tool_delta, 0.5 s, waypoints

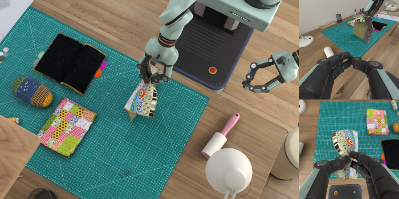R 51 1178 486, -23 90 -36, -84 0 54, 0, tips 0 -9 174, 15 10 177, -15 10 177. L 407 1182 471, -77 58 -27, -33 0 94, 0, tips 0 7 176, 15 -6 178, -15 -6 178. Camera 1377, 4 95 32, 100 -4 0

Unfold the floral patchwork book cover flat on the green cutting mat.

R506393465501504498500t500508497i500493497m500492497 L500500500t500499500i500501500m500501500
